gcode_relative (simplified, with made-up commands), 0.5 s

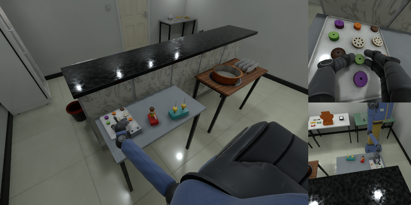R 889 -301 30, 71 -26 -66, -16 -96 21, 24, tips 0 -24 176, 15 21 177, -15 24 178. Base. Head -38 42. Camera 121 -57 956, 58 -46 -67, -62 -78 0

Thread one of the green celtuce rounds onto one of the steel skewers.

G91 G1 X0.2 Y-0.3 Z13.1 A0.0 B0.0 C0.0 S9.3
M100 (middle) 0.0 -1.2 -0.2
